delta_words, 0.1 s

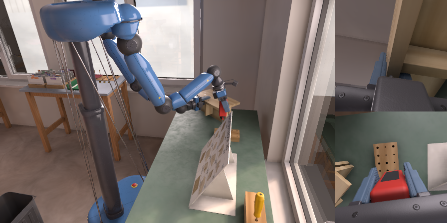R 298 633 1247, 34 94 -5, -14 0 -99, 46. L 237 716 1551, 86 0 51, 0 100 0, 19. Base. Camera 1648, -3 46 89, 100 6 0

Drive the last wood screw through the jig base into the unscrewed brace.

R left 1 down 9 away 1 tipaway 0 close 10 L away 1 tipaway 0 close 19 B500500500
